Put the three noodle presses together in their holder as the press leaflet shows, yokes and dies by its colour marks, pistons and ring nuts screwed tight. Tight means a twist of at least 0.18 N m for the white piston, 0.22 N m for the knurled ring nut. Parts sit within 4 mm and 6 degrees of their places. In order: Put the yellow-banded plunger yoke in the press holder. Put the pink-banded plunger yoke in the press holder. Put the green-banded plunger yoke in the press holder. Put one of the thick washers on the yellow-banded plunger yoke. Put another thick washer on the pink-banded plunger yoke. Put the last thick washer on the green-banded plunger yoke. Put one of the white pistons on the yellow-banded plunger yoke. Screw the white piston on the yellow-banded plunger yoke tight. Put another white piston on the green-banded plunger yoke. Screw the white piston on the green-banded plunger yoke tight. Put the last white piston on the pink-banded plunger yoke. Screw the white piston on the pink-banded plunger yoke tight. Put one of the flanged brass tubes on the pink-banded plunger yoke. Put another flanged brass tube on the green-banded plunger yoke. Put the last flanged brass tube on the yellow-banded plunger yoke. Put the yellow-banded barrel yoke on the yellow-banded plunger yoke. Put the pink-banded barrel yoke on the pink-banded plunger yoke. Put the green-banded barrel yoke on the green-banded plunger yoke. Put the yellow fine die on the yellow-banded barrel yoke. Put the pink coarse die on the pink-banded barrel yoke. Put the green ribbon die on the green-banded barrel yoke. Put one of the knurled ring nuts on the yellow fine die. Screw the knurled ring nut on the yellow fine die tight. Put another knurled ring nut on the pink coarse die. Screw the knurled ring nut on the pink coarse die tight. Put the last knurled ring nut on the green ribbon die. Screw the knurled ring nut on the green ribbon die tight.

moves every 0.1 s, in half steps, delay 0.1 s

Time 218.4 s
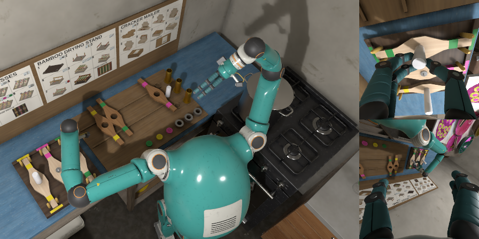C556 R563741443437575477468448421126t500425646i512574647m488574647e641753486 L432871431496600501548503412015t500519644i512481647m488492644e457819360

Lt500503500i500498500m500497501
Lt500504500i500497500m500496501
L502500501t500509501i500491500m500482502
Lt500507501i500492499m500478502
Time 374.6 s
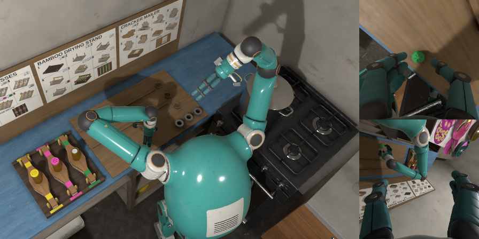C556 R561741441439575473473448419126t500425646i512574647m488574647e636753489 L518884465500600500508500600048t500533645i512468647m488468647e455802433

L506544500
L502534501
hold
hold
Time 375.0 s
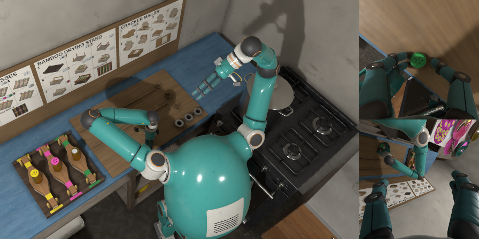C556 R561741441439575473473448419126t500425646i512574647m488574647e636753489 L520893465500600500508500600048t500533645i512468647m488468647e456807438

hold
Lt500496500i500504500m500504500
Lt500495500i500505500m500505500
Lt500495500i500505500m500505500
Lt500495500i500505500m500505500
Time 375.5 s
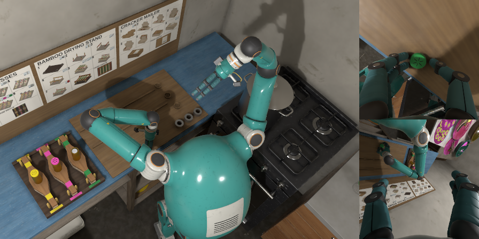C556 R561741441439575473473448419126t500425646i512574647m488574647e636753489 L520893465500600500508500600041t500529645i512471647m488472647e456807438

Lt500495500i500505500m500505500
Lt500495500i500505500m500505500
Lt500495500i500505500m500505500
Lt500495500i500505500m500505500
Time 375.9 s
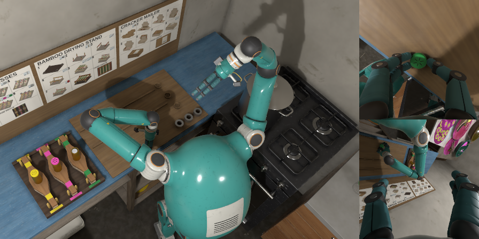C556 R561741441439575473473448419126t500425646i512574647m488574647e636753489 L520893466500600500508500600030t500524645i512477647m488477647e456807438

Lt500501500i500505500m500501500
Lt500495499i500503499m500504499
L500502500t500490497i500506498m500507498
Lt500485495i500508497m500510497
L498498499i500509497
L492478499i500510497m500511497
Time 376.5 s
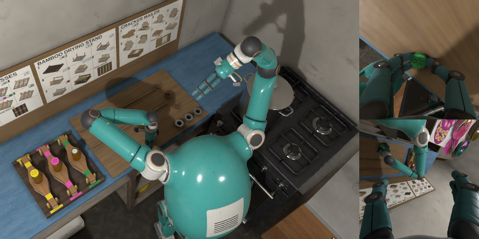C556 R561741441439575473473448419126t500425646i512574647m488574647e636753489 L520893465500600500508500600026t500522645i512479647m488479647e456807438

L480456500
L449452498
L419458497
L405462489
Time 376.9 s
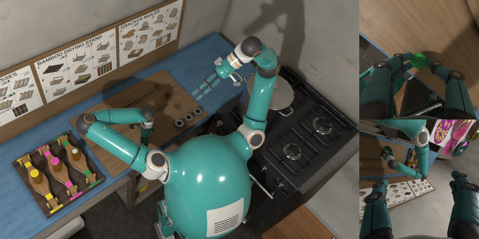C556 R561741441439574473473448419126t500425646i512574647m488574647e636753489 L512884465500600500508500600026t500522645i512479647m488479647e453803430

L402462481
L404462471
L407462463
L410462461
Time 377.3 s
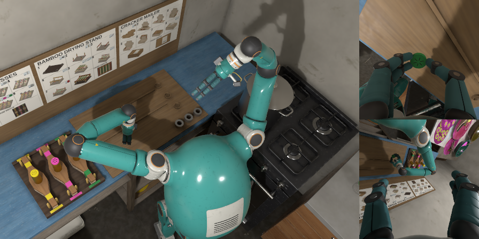C556 R561741441439574473473448419126t500425646i512574647m488574647e636753489 L490876460500600500508500600026t500522645i512479647m488479647e448801404

L411462459
L410462456
L410462456
L408462455e518514430
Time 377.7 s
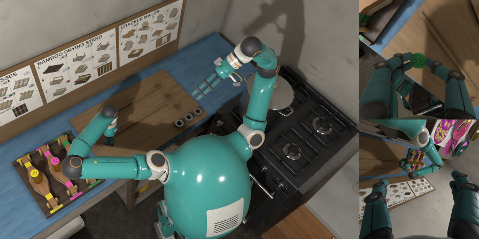C556 R561741441439574473473448419126t500425646i512574647m488574647e636753489 L470867450500600500508500600026t500522645i512479647m488479647e450802381

L410464456
L409464458
L410464456
L414464458
